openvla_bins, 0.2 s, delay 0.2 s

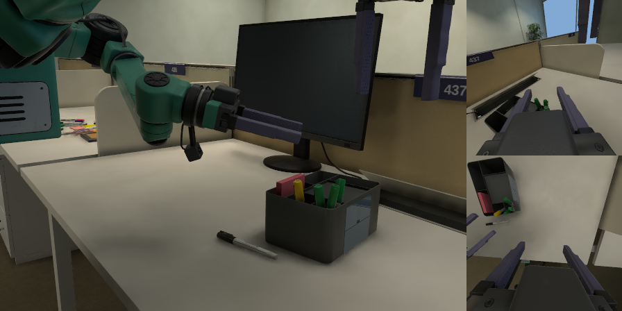R 188 -80 500, 0 97 24, 58 19 -79, 80. L 95 -38 672, 96 26 -10, -18 29 -94, 52. Camera 346, 0 -97 -24

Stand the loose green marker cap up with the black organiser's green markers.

done
